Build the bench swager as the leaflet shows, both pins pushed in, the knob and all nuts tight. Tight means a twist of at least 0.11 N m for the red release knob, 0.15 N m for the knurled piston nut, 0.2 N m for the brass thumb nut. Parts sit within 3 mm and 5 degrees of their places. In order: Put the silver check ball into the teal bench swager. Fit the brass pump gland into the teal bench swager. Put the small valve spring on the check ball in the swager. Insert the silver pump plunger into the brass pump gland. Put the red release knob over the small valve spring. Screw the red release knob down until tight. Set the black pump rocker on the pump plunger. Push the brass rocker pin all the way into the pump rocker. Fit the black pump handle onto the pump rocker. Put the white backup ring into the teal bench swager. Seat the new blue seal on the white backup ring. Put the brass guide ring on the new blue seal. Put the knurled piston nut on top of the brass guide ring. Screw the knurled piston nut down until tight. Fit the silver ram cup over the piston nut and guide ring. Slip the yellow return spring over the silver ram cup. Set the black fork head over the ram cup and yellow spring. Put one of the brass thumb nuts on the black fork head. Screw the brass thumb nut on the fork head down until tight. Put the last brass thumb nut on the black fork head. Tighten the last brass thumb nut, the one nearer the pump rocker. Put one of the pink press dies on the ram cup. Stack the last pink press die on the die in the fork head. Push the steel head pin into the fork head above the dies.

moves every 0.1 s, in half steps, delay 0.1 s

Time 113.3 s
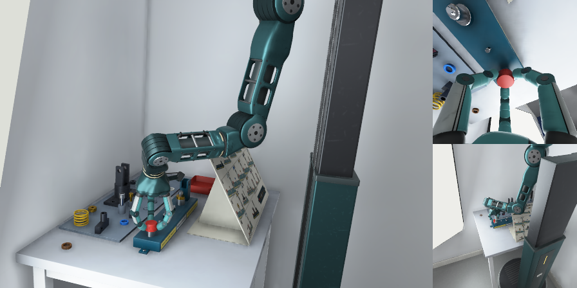C515 R464626498500600500522500402032t500477653i522513652m479512652e524559513

Ri502501500
Rt500497500i500500499
Rt500498499i499500500m499500500
R500500500500498500500
R500498500500486500500t500499500
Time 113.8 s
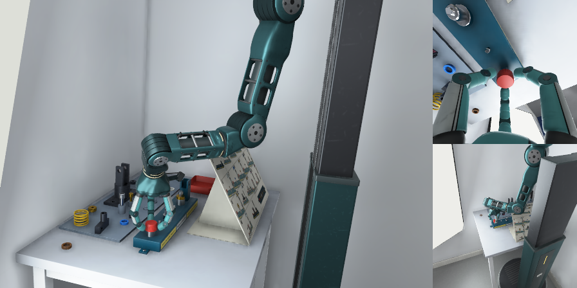C515 R464626498500600500522500402039t500472652i524514652m476514652e524559513

R502498500500472500500
R502498500500462500500i501500500
R502500500500460500500
R500500500498460500500
R500500500498460500500
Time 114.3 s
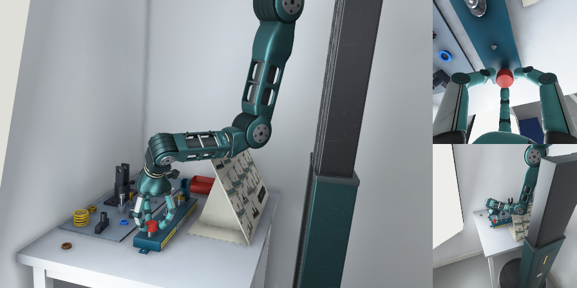C515 R464626498500600500547500412040t500472653i524514652m476514652e528559515

R500500500500460500500
R500500500500462500500
R500500500500476500500
hold
hold
